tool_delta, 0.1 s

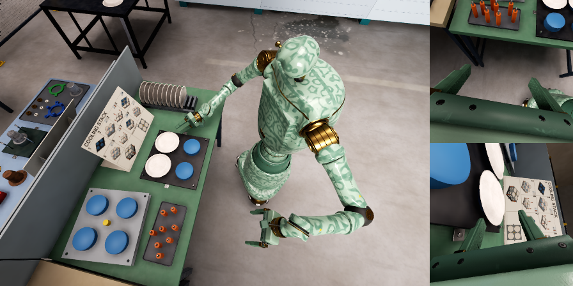R -243 1062 692, -82 26 -51, -23 -97 -11, 62. L 130 887 100, -64 76 8, 25 11 96, 110. Base. Camera 1127, -2 87 49, 100 2 0

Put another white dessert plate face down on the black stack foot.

R477512482514495508500 L500500500
